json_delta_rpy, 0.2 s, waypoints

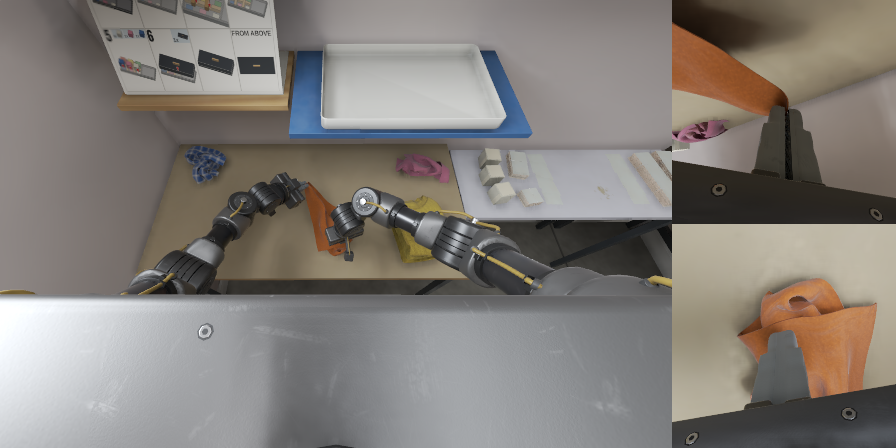R 449 -20 802, 13 5 -99, -35 94 0, 0. L 639 116 852, 64 -45 -62, 73 59 33, 2. Base. Head 0 64. Camera 112 0 1616, 44 0 -90, 0 -100 0

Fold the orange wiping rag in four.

{"right": {"position": {"x": -9.9, "y": 17.2, "z": 18.3}, "rotation": {"roll": -0.2, "pitch": -0.7, "yaw": 0.0}, "grip": 0.33}, "left": {"position": {"x": -0.8, "y": -0.5, "z": 0.4}, "rotation": {"roll": -0.1, "pitch": -0.1, "yaw": 0.2}, "grip": 0.00}, "head": {"pan": 0.0, "tilt": -0.1}}
